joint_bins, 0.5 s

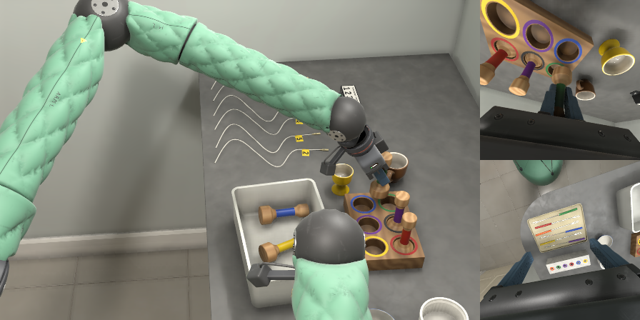R joints 110 21 -85 105 -69 96 -94, 636 94 299, 0 0 -100, 0 100 0, 110. L joints -38 120 22 96 90 -45 45, 840 629 114, 48 13 -87, -26 97 0, 17. Torso joints 520. Camera 528 -444 1131, 1 74 -67, 100 -2 -1

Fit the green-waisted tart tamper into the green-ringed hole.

128 128 128 128 128 128 129 255 119 135 134 119 136 132 122 0 128
